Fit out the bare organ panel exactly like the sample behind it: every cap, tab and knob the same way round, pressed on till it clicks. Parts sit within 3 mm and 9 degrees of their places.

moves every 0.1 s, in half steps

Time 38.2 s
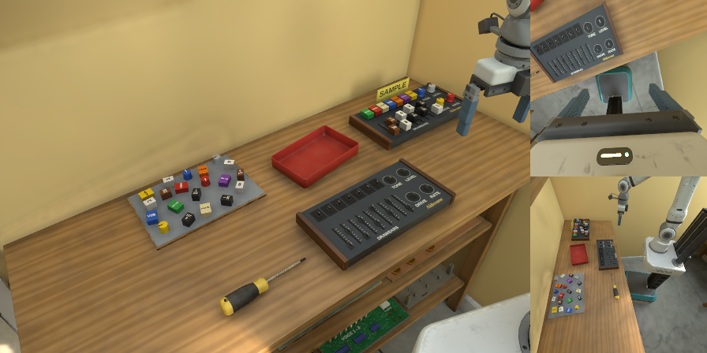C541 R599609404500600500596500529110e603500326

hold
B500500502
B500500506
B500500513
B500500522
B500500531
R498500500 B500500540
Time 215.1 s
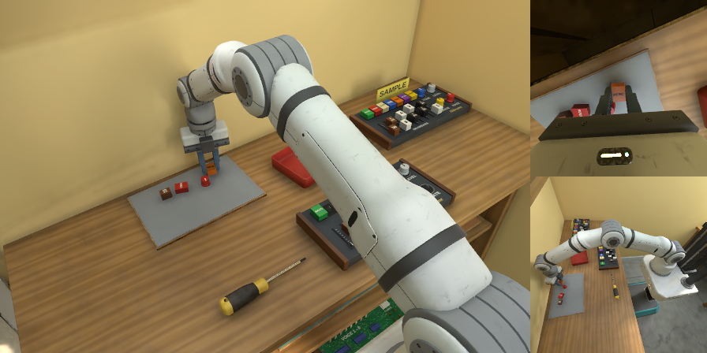C541 R457668449500600500596500529023e501565379

R517506502
R507508503500500500510
R502506500500500500507
R500502500
hold
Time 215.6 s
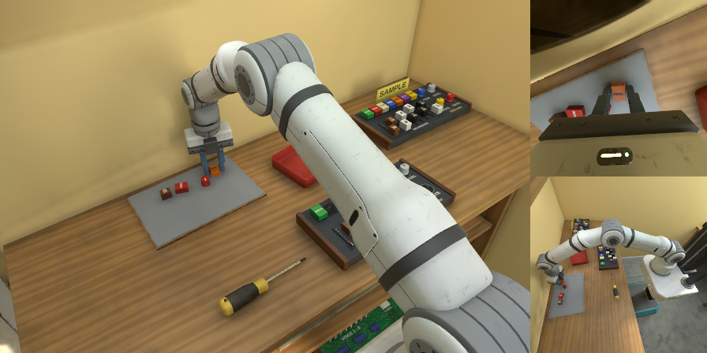C541 R458669449500600500596500529030e502565379

hold
hold
hold
R500486500
R500476500
R500466500500508500500
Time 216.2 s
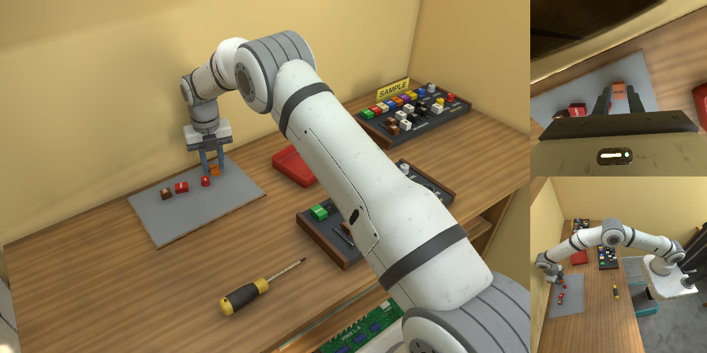C541 R458666449500600500596500528030e502564379

R502468498500522500510
R500478500500552500500
R500490498498578500500
R500498498498596500500
R500500500500604500500
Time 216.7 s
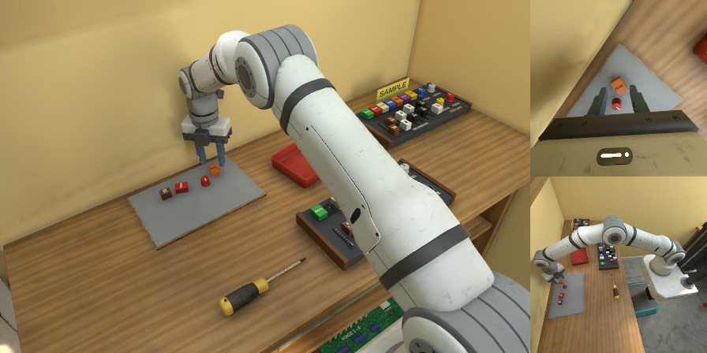C541 R458663449500600500598500480040e503561378

R502498500500606500500
R500500500500604500500
R500500500500598500500
R500500500500586500500
R500498500500566500500
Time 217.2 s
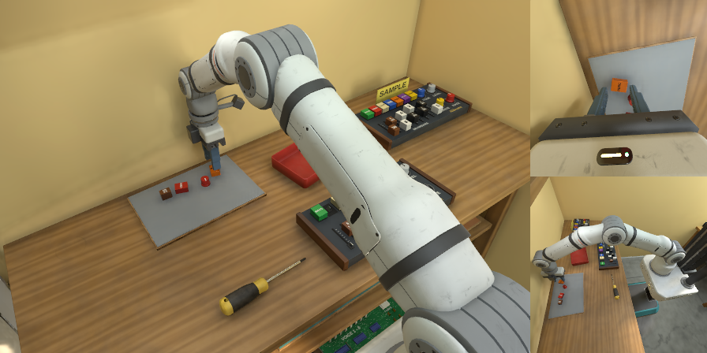C541 R458663449500600500544500410040e502561378

R500498500500546500500
R500500500500526500500
hold
hold
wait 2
R502508498500502500500
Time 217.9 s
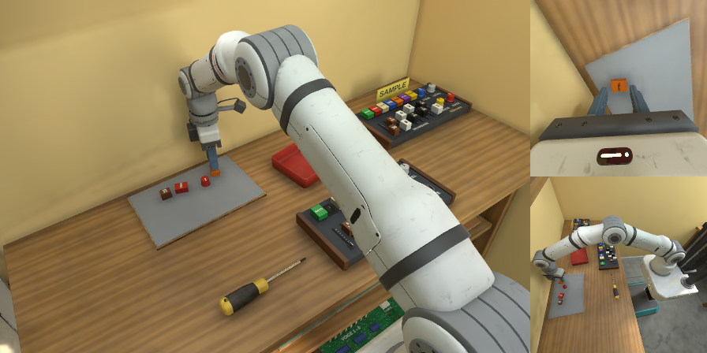C541 R458663449500600500529500404040e502561378

R503518497
R502528498500502500500
R502528500
R500522500
R500514500
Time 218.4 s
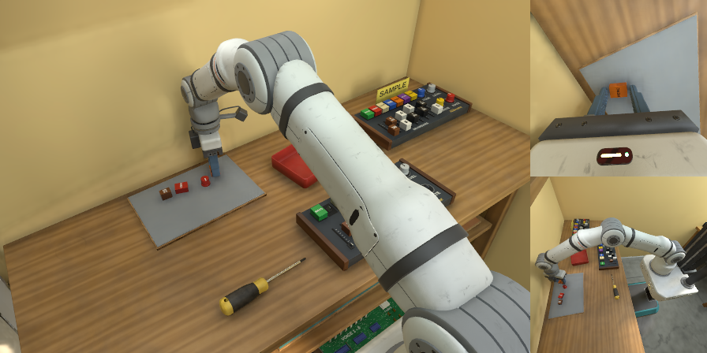C541 R459668449500600500528500404040e502564379

R500506500
hold
R500500500500500500460
hold
hold
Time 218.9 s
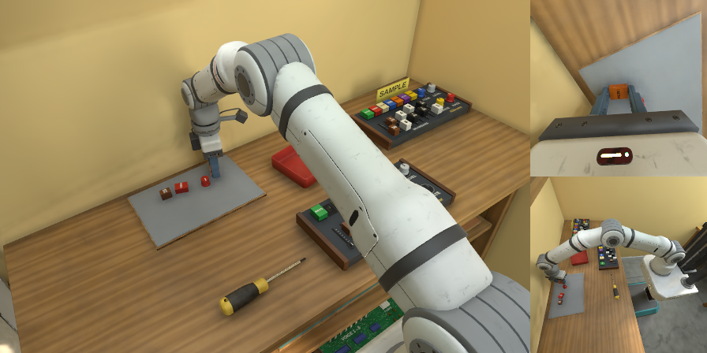C541 R458669449500600500528500404034e502565379

hold
hold
hold
R500486500
R502470500
R513448495
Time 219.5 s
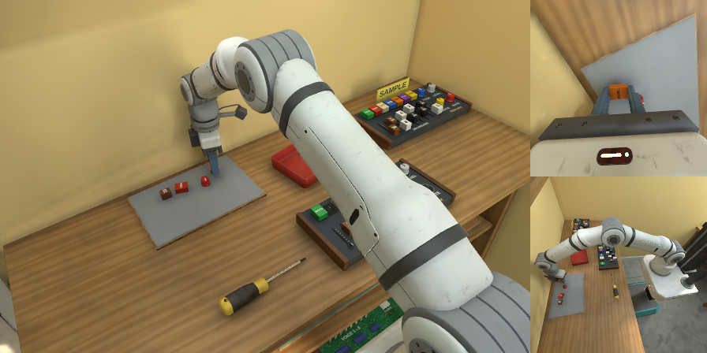C541 R459666449500600500528500404031e502563379

R528436488500498500500
R561442478500494500500
R594462469500490500500
R619484462500488500500
R624494458500488500500
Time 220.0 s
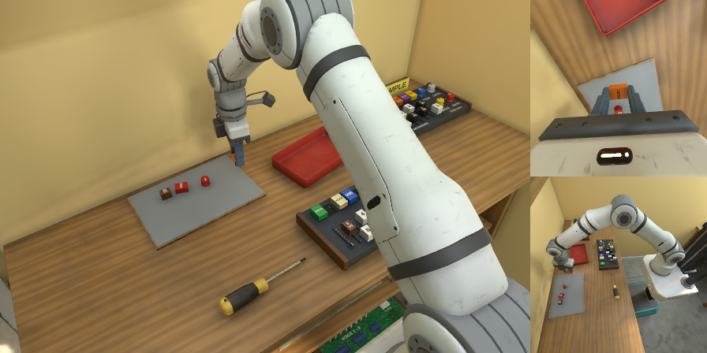C541 R479656442500600501534501406031e512545374

R625500456500488500500
R625500456498488498500
R626500458498488498500
R626500458500488498500
R626502458500486498500
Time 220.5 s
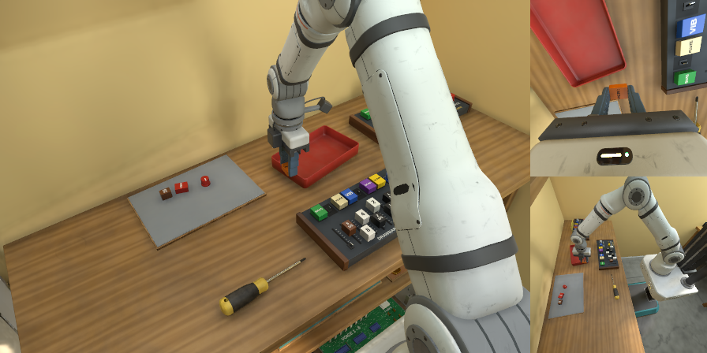C541 R510656431500600500544500410031e528531369

R626500458500486498500
R624500458500488500500
R620500459500488500500
R606500462500490498500
R590500470500492498500
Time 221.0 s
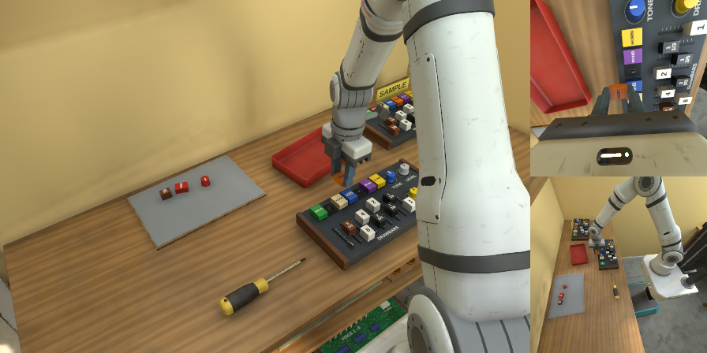C541 R539656421500600500553500415031e544523364

R563500480500494498500
R540500487500496500500
R519500494
hold
hold
hold
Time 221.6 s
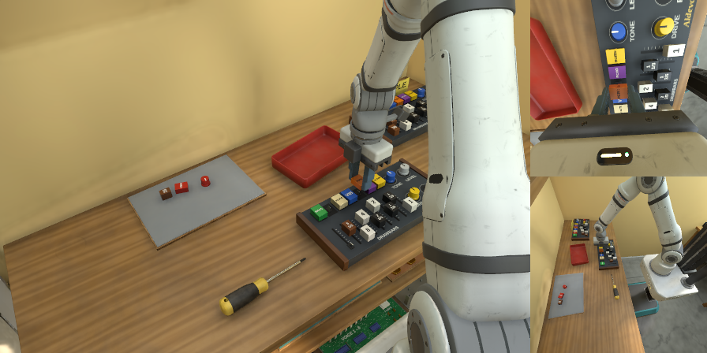C541 R546656419500600500555500417031e549522363

hold
R500506500
R500514500
R500522500
R500522500
R500520500
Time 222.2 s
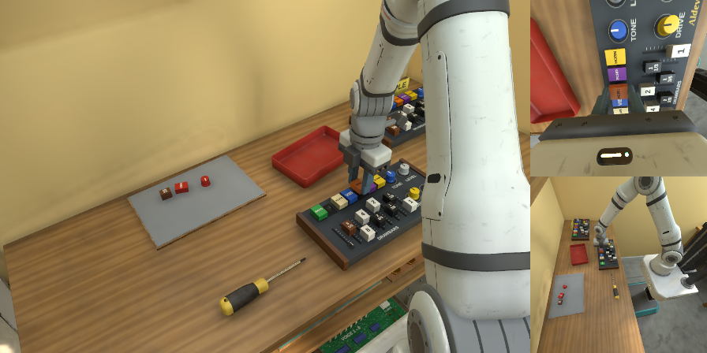C541 R546660419500600500555500417031e549524365

R500516500
R500518500
R502522500
R500526500
R500528500
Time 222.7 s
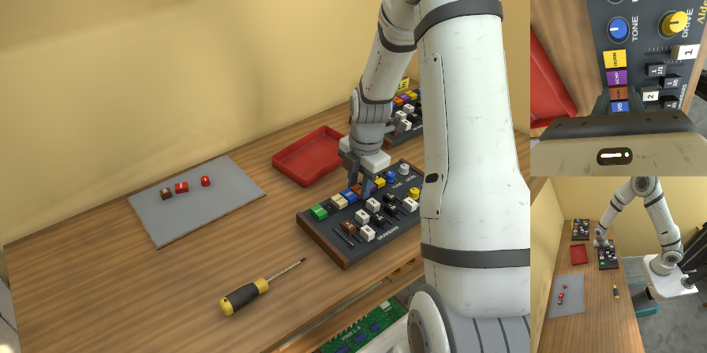C541 R546663419500600500555500417031e549526367

R500532500
R500530500
R500518500
R500506500
R500504500
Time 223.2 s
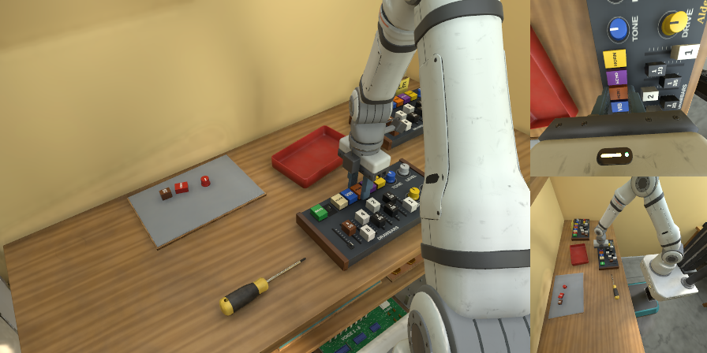C541 R546663419500600500555500417031e549526367

hold
hold
R500504500500500500510
R500504500500500500508
hold
hold
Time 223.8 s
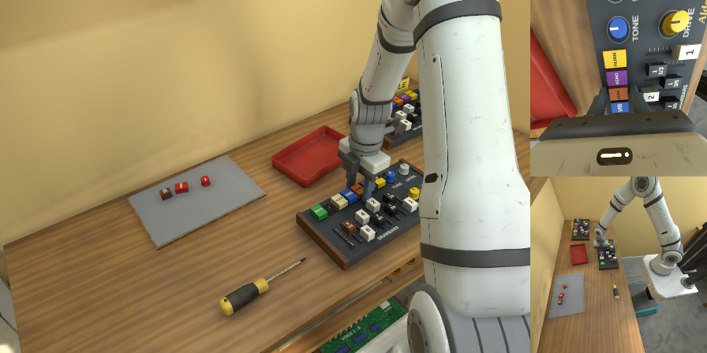C541 R546664419500600500555500417041e549526368

hold
hold
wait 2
R500488500
R498476500
R488466503
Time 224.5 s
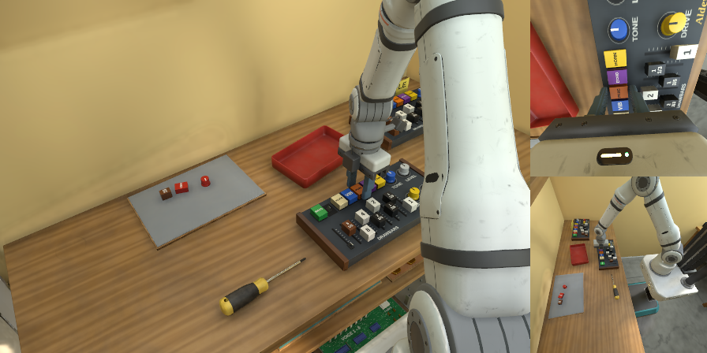C541 R546661419500600500555500417039e549525366

R472466504500500500492
R439476511
R406490519500502500500
R382500524
R373500526500504500500
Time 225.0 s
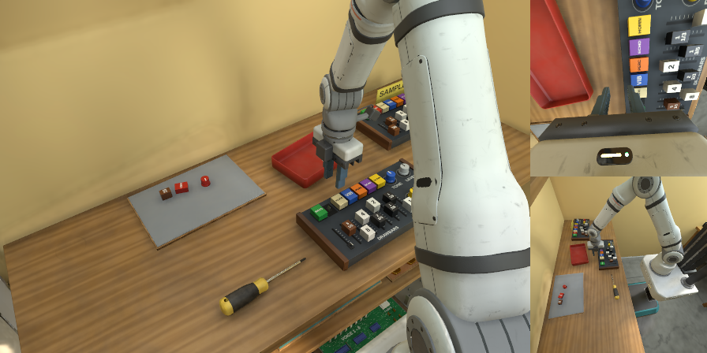C541 R529657422500600500555500416031e540524365

R371498526
R370498524
R373500526500502502500
R373500526500504502500
R373500526
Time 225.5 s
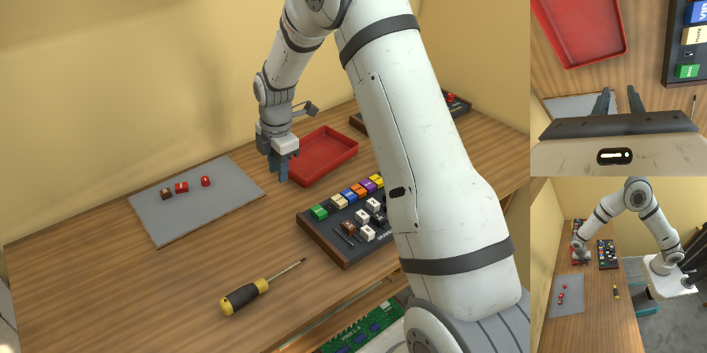C541 R497657429500600500552500415031e523531367

R373502526500502500500
R373510526500502500500
R375518526500504502500
R384522523
R398522520500502502500
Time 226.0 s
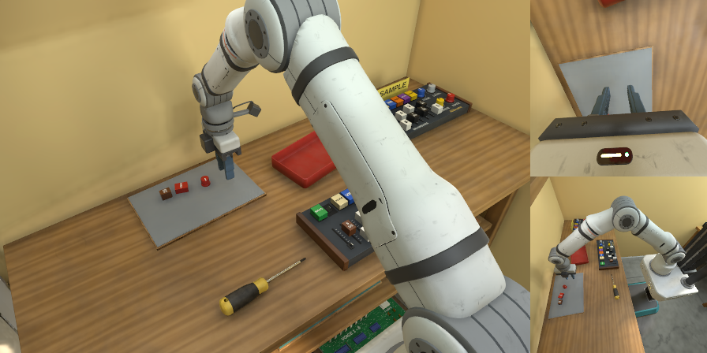C541 R466660435500600500550500413031e506546371

R424516517
R447512512
R473504506
R488502503
hold
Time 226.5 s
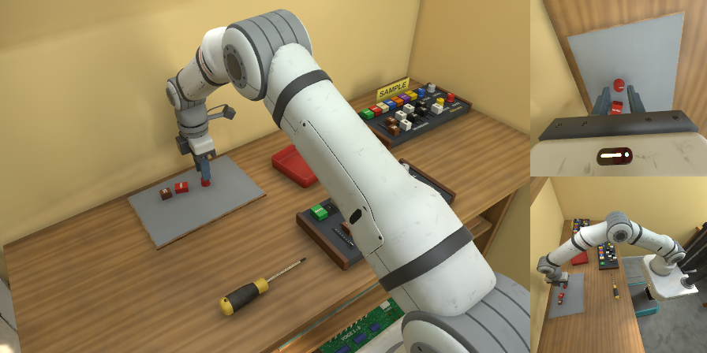C541 R454663438500600500550500413031e500554373

hold
hold
R502508500500504500500
R502518500500508500500
R502528500
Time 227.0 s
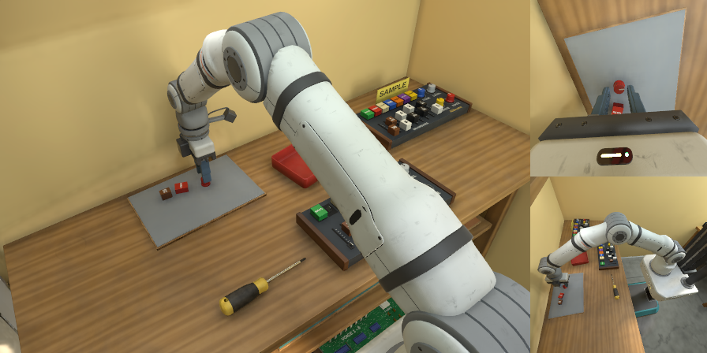C541 R454664438500600500548500412031e500555373

R500528500
R500522500
R500514500
hold
hold
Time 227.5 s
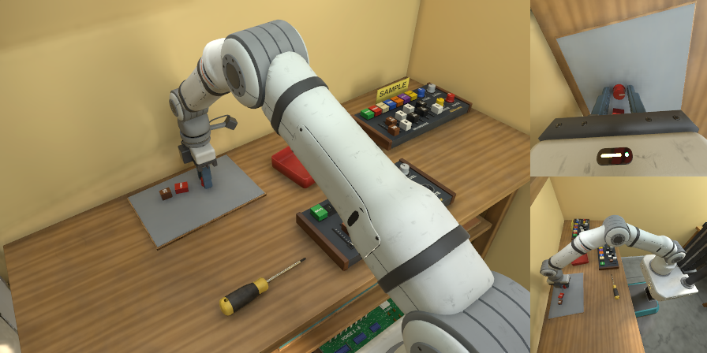C541 R454669438500600500547500412031e499558374

R500500500500500500469
hold
hold
hold
hold
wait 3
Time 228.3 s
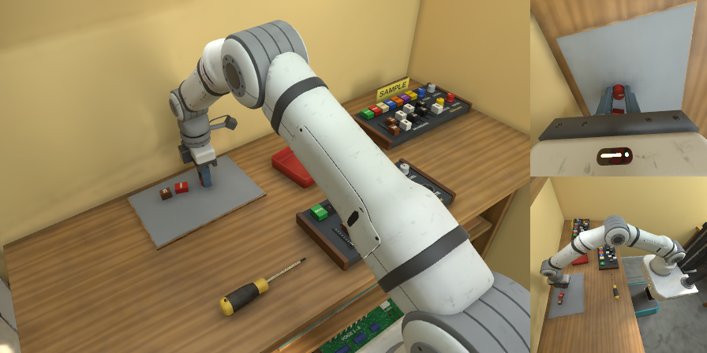C541 R454669438500600500547500412020e499558374

R500486498
R502470498
R512448497500492500500
R532438495500480500500
R566444492500456500500
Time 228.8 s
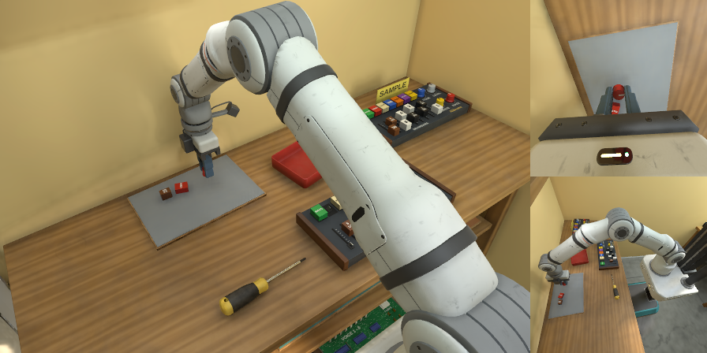C541 R457659438500600500554501416020e501552372

R599462486500432500500
R624482485500416498500
R631494483500410498500
R631500483500406498500
R631502483500406498500
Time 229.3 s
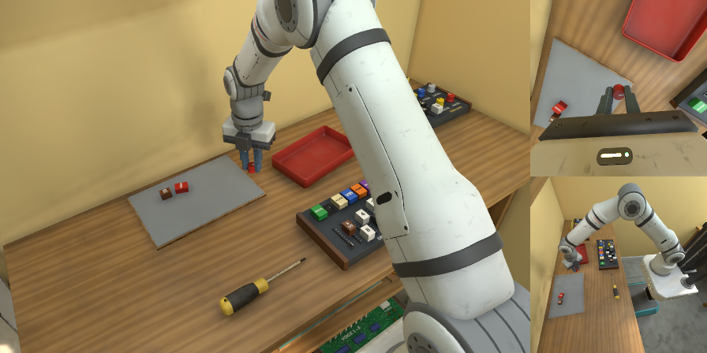C541 R488656434499600500597501475020e517536369

R634500485500406498500
R633500483500406498500
R633500483500404498500
R633500483500404498500
R634500485500406500500
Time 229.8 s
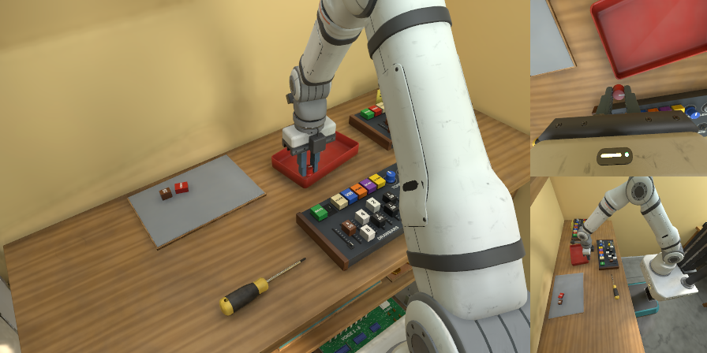C541 R518656430500600500589500546020e534528368

R634500485500406500500
R631500483502406498500
R631500483502406498500
R631498483502406498500
R634500485500404498500
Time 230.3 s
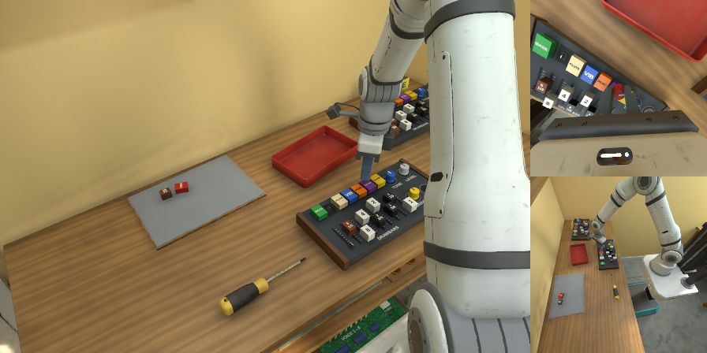C541 R554656425500600500520500598020e552524366

R632500485500406498500
R628500484500410498500
R613500485500420498500
R594498488500432498500
R566500492500450500500
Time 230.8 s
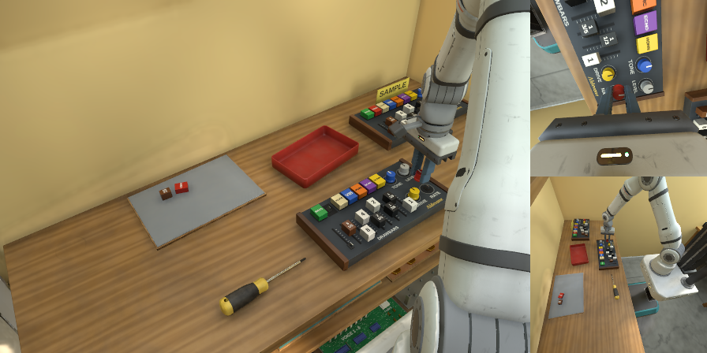C541 R582656422500600500454500589020e567524364

R542500495500468500500
R520500498502484500500
hold
hold
hold
hold
